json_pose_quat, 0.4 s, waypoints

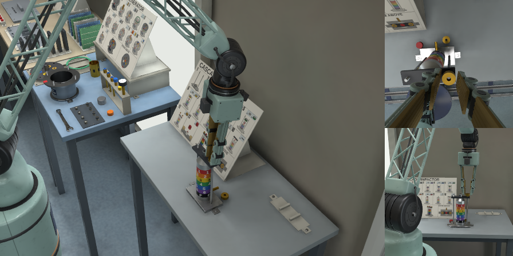R 628 -272 1086, -10 2 -99, -21 -98 0, 32. Camera 6 -1200 2047, 40 68 -61, 86 -51 0
{"arm": {"position": [0.628, -0.272, 1.086], "rotation": [0.003, -0.993, 0.108, 0.051], "gripper": 0.032}}

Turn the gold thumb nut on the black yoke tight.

{"arm": {"position": [0.625, -0.271, 1.085], "rotation": [0.001, -0.996, 0.087, 0.003]}}
